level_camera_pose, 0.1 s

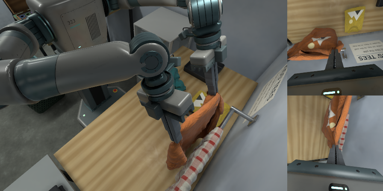R 90 430 158, 32 90 -29, 67 -43 -60, 3. L 238 429 322, 33 90 -30, 67 0 75, 3. Base. Camera 1608, 0 82 57, 100 0 0
R523607290532590471567457440003 L559607331533590470567500575003 B500500500

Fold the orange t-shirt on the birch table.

R520618291531591472568458439005 L557617333532590471567500575000
